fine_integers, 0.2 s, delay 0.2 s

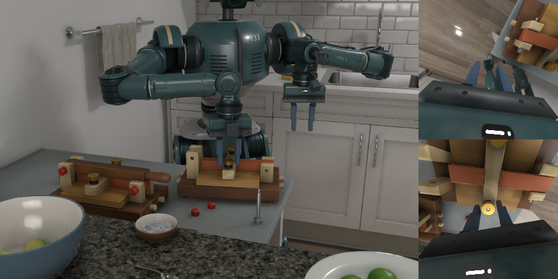R 444 -132 107, 0 0 -100, 8 100 0, 35. L 400 101 168, 0 0 -100, -37 -93 0, 35. Base. Camera 1537 -494 543, -91 26 -31, 27 96 -1
44361,-13230,10714,1302,31374,-46,3526,39959,10052,16759,-30815,5907,-64,3499,0,0,0

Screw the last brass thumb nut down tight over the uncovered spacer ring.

44362,-13227,10706,-12057,29039,37,3526,39936,10022,16761,-30815,5908,-62,3499,6,12,4
